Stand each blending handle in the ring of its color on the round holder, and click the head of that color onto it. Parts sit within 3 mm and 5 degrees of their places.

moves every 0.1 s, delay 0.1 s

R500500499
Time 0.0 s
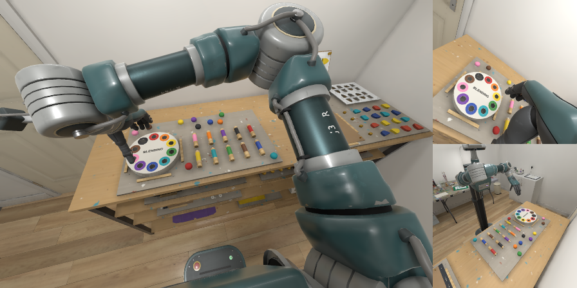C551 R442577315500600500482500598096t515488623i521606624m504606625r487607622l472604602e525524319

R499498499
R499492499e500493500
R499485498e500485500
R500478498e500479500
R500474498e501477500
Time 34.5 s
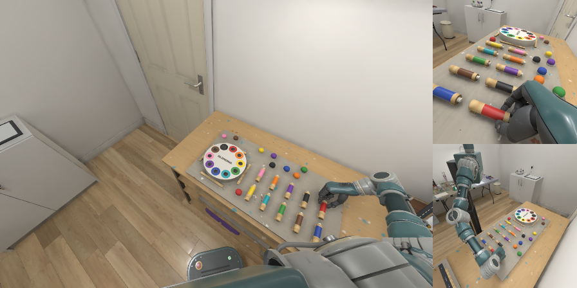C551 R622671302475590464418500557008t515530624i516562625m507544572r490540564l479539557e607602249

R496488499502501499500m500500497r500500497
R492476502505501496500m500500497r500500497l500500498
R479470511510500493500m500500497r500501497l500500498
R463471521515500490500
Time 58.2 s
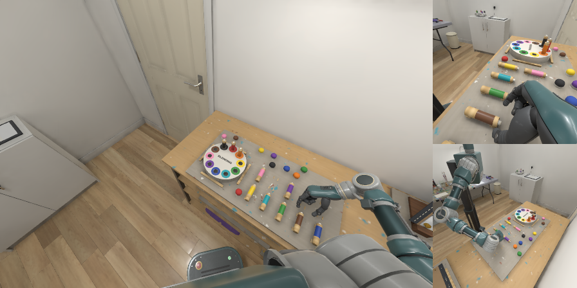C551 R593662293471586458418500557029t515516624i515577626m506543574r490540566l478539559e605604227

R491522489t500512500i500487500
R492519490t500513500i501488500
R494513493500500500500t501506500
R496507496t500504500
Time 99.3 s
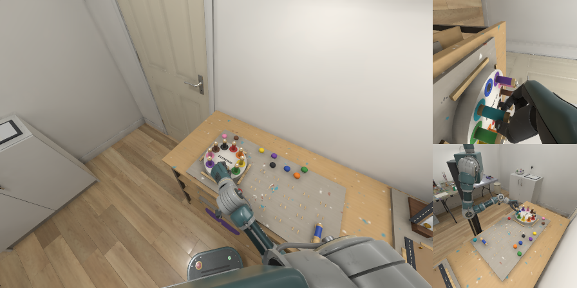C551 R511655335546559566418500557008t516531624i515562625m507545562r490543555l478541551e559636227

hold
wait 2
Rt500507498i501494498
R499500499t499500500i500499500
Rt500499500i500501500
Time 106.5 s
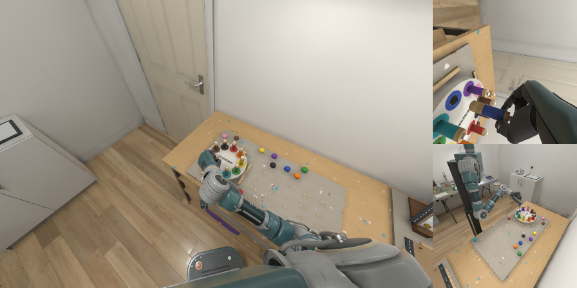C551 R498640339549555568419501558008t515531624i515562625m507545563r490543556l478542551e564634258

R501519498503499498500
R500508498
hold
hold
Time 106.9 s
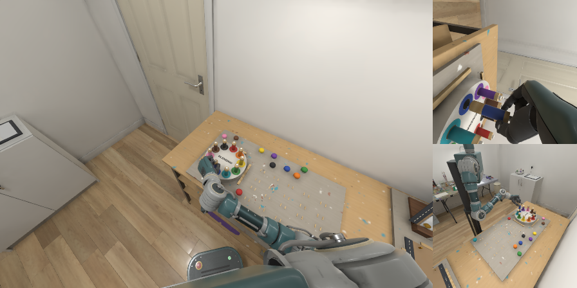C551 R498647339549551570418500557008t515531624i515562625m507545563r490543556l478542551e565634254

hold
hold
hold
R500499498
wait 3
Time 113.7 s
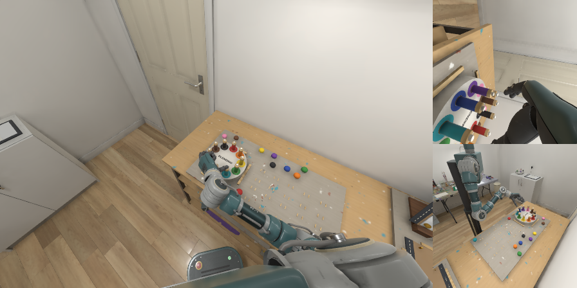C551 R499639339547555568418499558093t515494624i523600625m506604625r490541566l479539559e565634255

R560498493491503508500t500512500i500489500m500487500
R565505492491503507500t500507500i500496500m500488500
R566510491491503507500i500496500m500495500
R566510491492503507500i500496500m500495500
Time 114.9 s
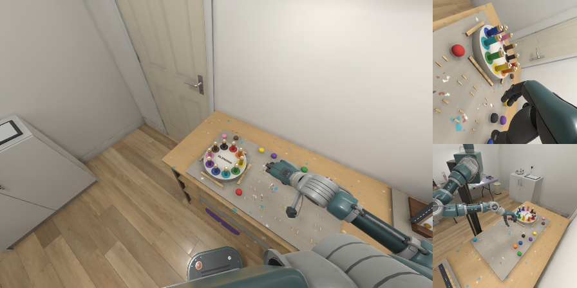C551 R568647322529588538426496567054t515513624i523582626m506582625r490541566l479539559e615583222

R538511455491503507500e475502443
R532511449491503508500e462516440
R526511442490503509500e455519443
R521511438491502508500e452517450
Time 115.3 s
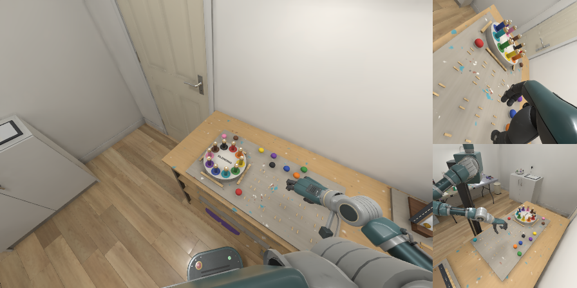C551 R585652303521595525429497571055t515512624i523582626m506582625r490541566l479539559e605582199

R518512438491502508500e454514459
R517512438491502508500e453517468
R517511440490502507500e452523476
R515510444491501507500e456525485
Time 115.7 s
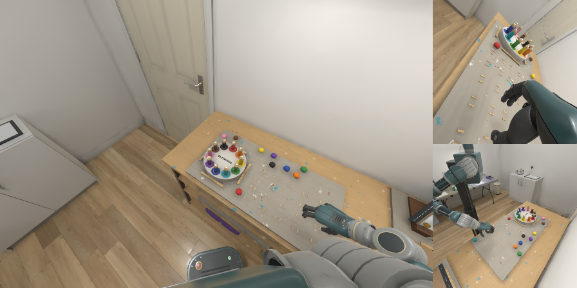C551 R594657277510599512432498574055t515512624i523582626m506582625r490541566l479539559e586588180

R513510451492501506500e465523494
R510508463494501505500e476519499
R506506476495501503500e486514502
R502503489e495508503
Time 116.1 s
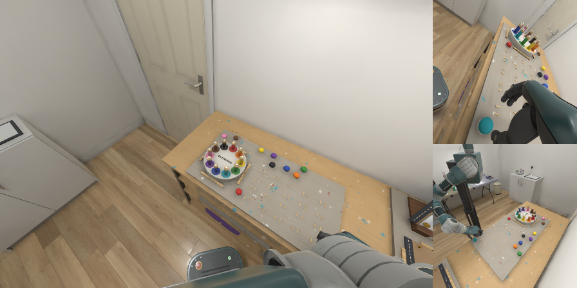C551 R601660256501600503434499575055t515512624i523582626m506582625r490541566l479539559e570597176

hold
R499500501499500500500
hold
R499502501t500503500i500497500m500497500
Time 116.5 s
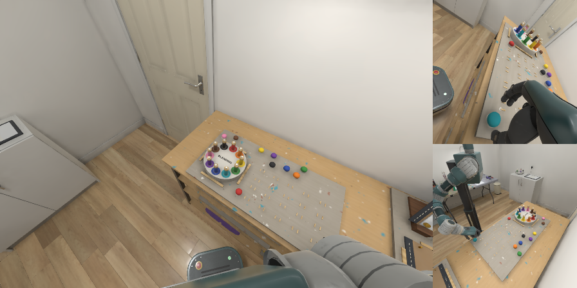C551 R601661253500600500435500576055t515512624i523582626m506582625r490541566l479539559e568599176

R499511502t500509500i500491500m500491500
R499519503t500512500i500488500m500488500
R499523503t500511500i500488500m500488500
R499521502t500509500i500494500m500493500
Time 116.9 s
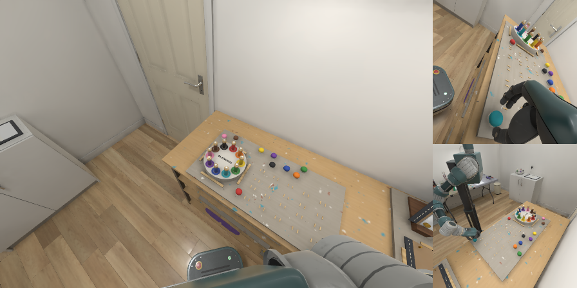C551 R601665253500600500435500576039t515520624i523574626m506574625r490541566l479539559e568601177

R498514501t500503500i500494500m500495500
R498507501t500503500m500497500
Rt500507498i500495499m500496499
Rt502522493i499490497m500491496r500500498l500501498
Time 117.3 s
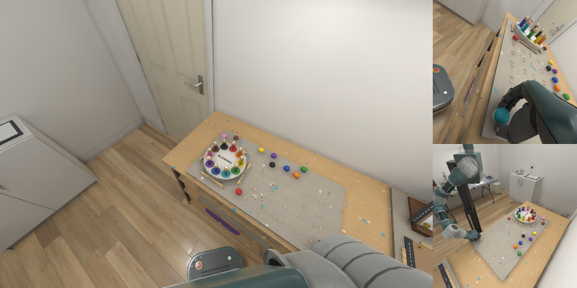C551 R601671254500600500435500576025t515526625i524566626m506566625r490541566l479539559e567603179

Rt503532488i498486495m500487494r500500497l501500497
R499499501t503527490i498488496m500488495l501501497
R496489503t502526491i498487496r500500497l501501498
R490479509t502524492i498488496m499488496r500500497l501500498
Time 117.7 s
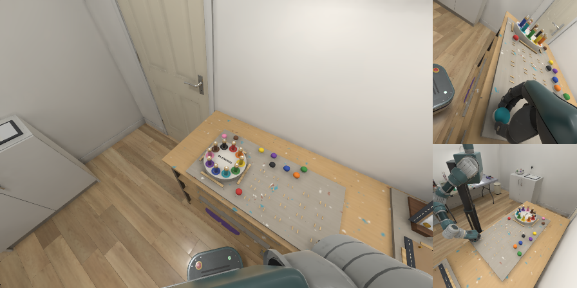C551 R601671254500600500435500576022t515528624i524565625m506565625r490541563l479539557e567603179

R476476521t502522493i498489497m499489497l500500498
R463480534t502519494i499491497m500491497r500500497l500500498
R454484542t502516496i499492498m500492498l500500498
R451485546t501513497i499493498m500494498r500501497l500501498
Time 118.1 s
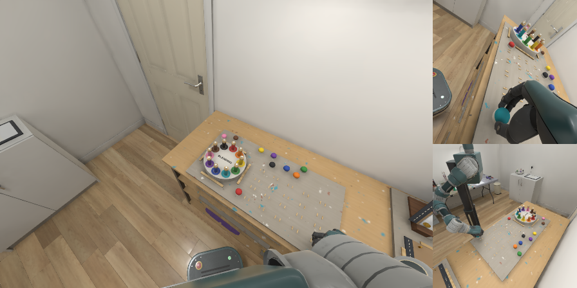C551 R593663261500600500435500576022t515528624i524565625m506566625r490540560l479540554e567603178

R451485546t501511497i499494498l500501498e504521521
R451485546t501510498i499495499m500495498e505525527
R450485546t500509498i499496499m500496498r499501499l500501499e507527532
R450485546t501511497i499495499m500495498e507528538
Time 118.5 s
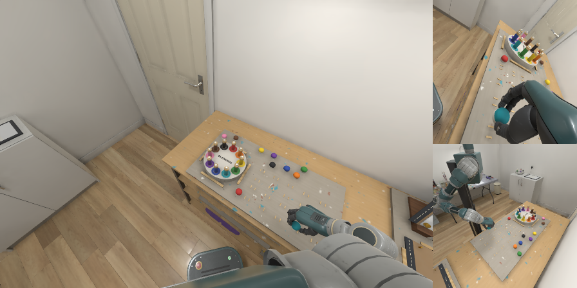C551 R573657280500600500435500576023t516527624i524565625m506566625r490541557l479541552e569611186

R450485546r499501499e506530545
R450485546t501512497r500501499e503531552
R450485546t501513497i499493498m500494498e499530558
R450485545t501515496i499492498m500493498e495528562
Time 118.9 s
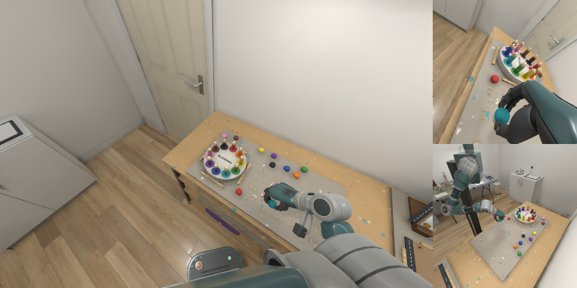C551 R553651298500600500435500576023t516527624i524565626m506566625r490542556l478542551e571623204

R450485545e489525565
R450486545m500493497e484521567
R450485545t501514496i499493498e478515567
R451485544e474510564
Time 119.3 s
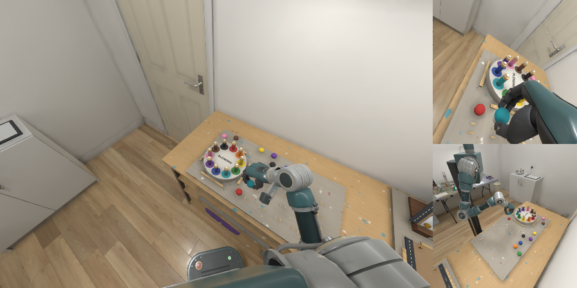C551 R533645317500600499435501576023t516527624i524565626m506566625r490543556l478542551e567634230

R454487540t500513497m500494498e473505557
R461492534501499500500t501514496e475502545
R474502521
R487511510
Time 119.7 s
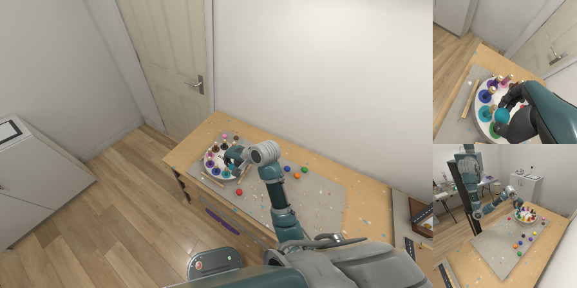C551 R515641333500600499435501576023t515527624i524565626m506566625r490543556l478542551e556636253

R496510502
hold
hold
R498502497502500501500
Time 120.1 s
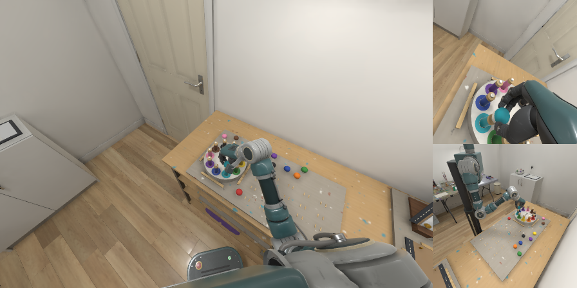C551 R511644337500600500434500575023t515527624i524565626m506566625r490543556l478542551e554637255

R498504495503500501500
R499506495
R499507497
R499509499
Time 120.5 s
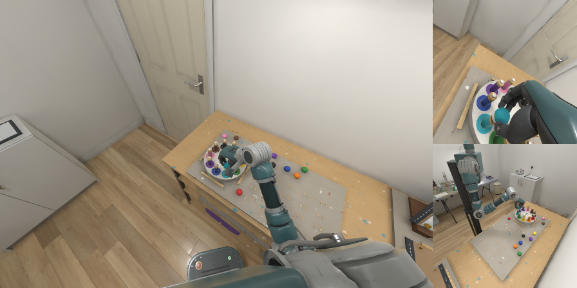C551 R511645336499600502434498575023t515527624i524565626m506566625r490543556l478542551e555637252

R499510499
R499510499
R499511499t501516496i498492498m500492498
R499509499t501518495i498491497m500491497
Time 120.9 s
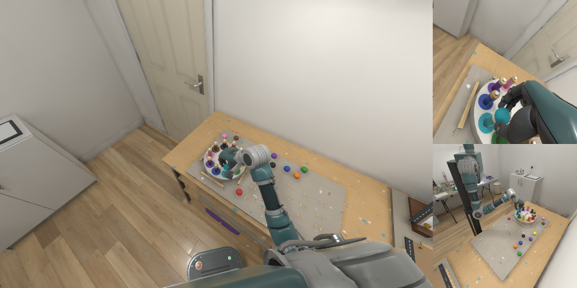C551 R511648336499600503434497575023t515527624i524565625m506566625r490543556l478542551e555637250

Rt502520495i498490497
R500502499t502520494
R500495499t503521494m500490496
R500494499
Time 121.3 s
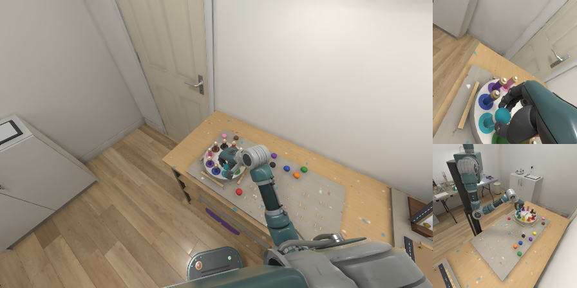C551 R511648336499600503434497575023t515527624i524564625m506565625r490543556l478542551e555637251

R499495499
Rt501519495m500491497
Rt501517495i499491497m500492497
Rt501516495
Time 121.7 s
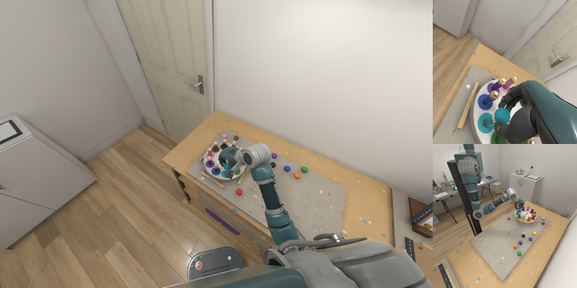C551 R511647336499600502434498575023t516528624i524565625m506565625r490543556l478542551e555637251

Rt501515496i499492498m500493498
R499501499t500508498i499496499m500496499
R499503499t500501500i499500500m500499500
R499503499t500499500i500501500m500501500
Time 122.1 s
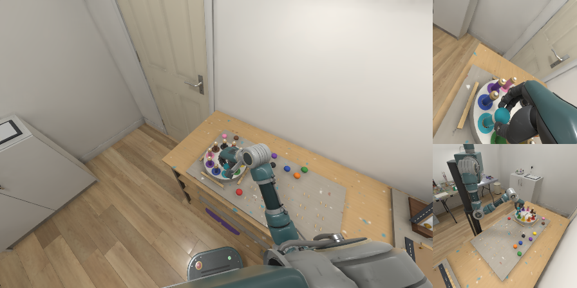C551 R511647336499600502434498575023t516527624i524565626m506566625r490543556l478542551e555637251

Rt500499500i500502500m500502500
R501493499t500499500i500502500m500502500
R504481499t500498500i500503500m500503500
R518477501t500492500i500508500m500508500r500500503l500498502
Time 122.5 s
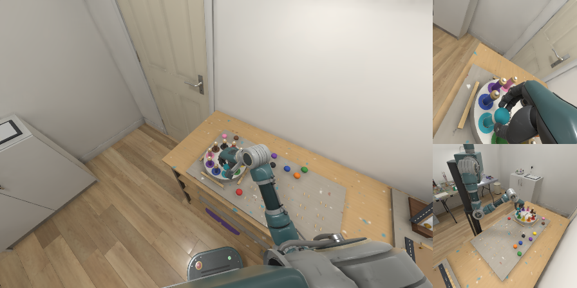C551 R512646336499600502434498575028t515525625i524567626m506568626r490543556l478542551e555637252

R540486503499500500500t500488500i500513500m500513500r500499504l501497503e520494504
R559499504t500489500i500511500r500498507l501498505e529493495
R567509504e533491489
R569514505r500500503l500499503e533490488
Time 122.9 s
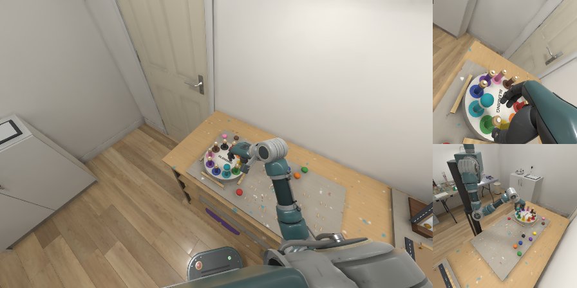C551 R526642337499600502434498575050t515514625i524579626m506580626r490541560l479539554e563635252

R569515506500500499500i500501500r500500502l500500502e530488490
R569515506r500500502e528488493
R570514505l501500502e526487496
R570515505499500499500r500500502e525487500
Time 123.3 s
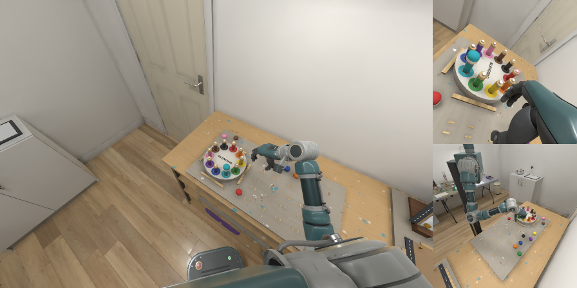C551 R554647340499600501434498575055t515512625i524581626m506582626r490541564l479539558e575631248

R570515505l500500501e524486505
R570515506e523485509
R569514506
R566513505
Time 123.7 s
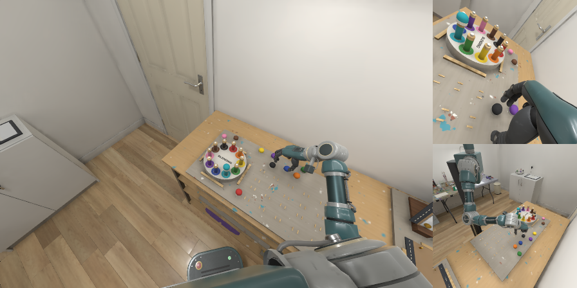C551 R584654342499600500434499575055t515511625i524581626m506582626r490541566l479538559e584625249

R562513504
R552510503
R538507502499500499500
R522504501
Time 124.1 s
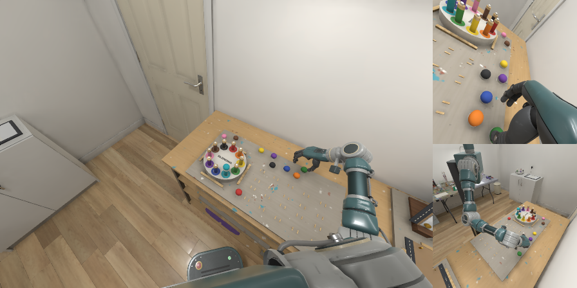C551 R609659345499600501434499575055t515511625i524581626m506582626r490541566l478539559e592618255

hold
hold
R499499498
hold
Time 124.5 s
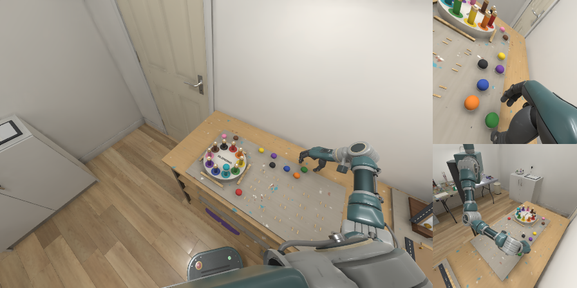C551 R615660345500600500434500575055t515511625i524581626m506582626r490541566l478539559e594615258

R499505499t500506500i500494500m500494500
R498514499t500511500i500489500m500488500
R498521498t500512500i500488500m500487500
R498523498t500511500i500488500m500489500
